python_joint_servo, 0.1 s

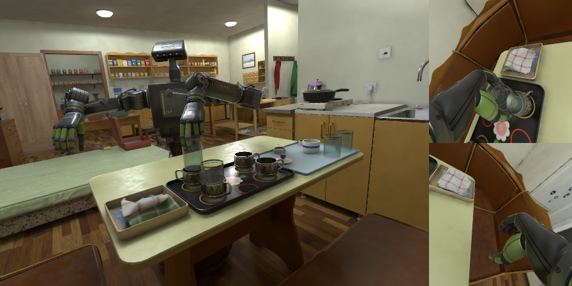R joints 70 69 -60 110 61 -66 37, 530 -324 154, 14 0 -99, 99 8 14, 60, tips 15 10 125, 21 84 125, 4 85 126, -12 84 122, -28 87 109. L joints 83 28 -71 87 58 -79 43, 598 89 155, -1 1 -100, -98 22 1, 60, tips 15 -7 125, 24 -81 126, 6 -82 125, -10 -43 56, -22 -42 51. Torso joints 289. Base. Camera 1335 141 328, -97 4 -23, 5 100 -7
right.servo_j([1.222, 1.210, -1.039, 1.926, 1.064, -1.157, 0.640])
right.gripper.move(0.060)
right.move_thumb(0.015, 0.010, 0.125)
right.move_index(0.021, 0.084, 0.125)
right.move_middle(0.004, 0.085, 0.126)
right.move_ring(-0.012, 0.084, 0.122)
right.move_little(-0.028, 0.087, 0.109)
left.servo_j([1.456, 0.491, -1.237, 1.519, 1.007, -1.378, 0.757])
left.gripper.move(0.060)
left.move_thumb(0.015, -0.007, 0.125)
left.move_index(0.024, -0.081, 0.126)
left.move_middle(0.006, -0.082, 0.125)
left.move_ring(-0.010, -0.043, 0.056)
left.move_little(-0.022, -0.042, 0.051)
torso.move(0.289)
base.move(0.000, 0.000, 0.000)

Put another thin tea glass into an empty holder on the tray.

right.move_thumb(0.015, 0.009, 0.125)
left.servo_j([1.445, 0.492, -1.240, 1.520, 0.999, -1.368, 0.760])
left.gripper.move(0.046)
left.move_thumb(0.016, -0.031, 0.122)
left.move_index(0.023, -0.070, 0.125)
left.move_middle(0.006, -0.070, 0.123)
left.move_ring(-0.011, -0.043, 0.056)
left.move_little(-0.021, -0.041, 0.052)
